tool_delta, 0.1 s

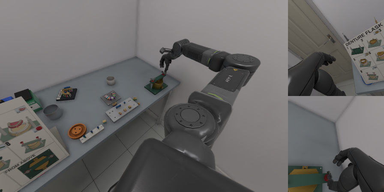R 184 416 705, 0 100 -1, -27 1 96, 47, tips 15 16 124, 24 78 125, 7 78 125, -10 40 66, -22 39 59. L -491 252 -216, -30 94 17, 81 34 -47, 96, tips 15 12 123, 21 -106 124, 4 -106 125, -13 -107 122, -28 -104 102. Base. Head -60 43. Camera 1317, 6 72 70, 100 -9 0

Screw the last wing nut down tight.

R502503501499500466501t500500500i500500500m500500500r500500499l500500500 L500500500 B500500500
